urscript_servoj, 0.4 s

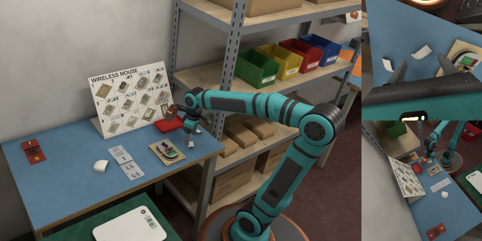R joints 13 -15 126 0 69 -18, 467 -92 849, 0 0 -100, -9 100 0, 78. Camera -23 1036 1829, 36 -73 -58, -87 -49 8
servoj([0.2226, -0.2696, 2.2025, 0.0017, 1.2044, -0.3107])
rq_move(74)

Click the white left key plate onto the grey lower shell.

servoj([0.2235, -0.2594, 2.2301, 0.0009, 1.1661, -0.3140])
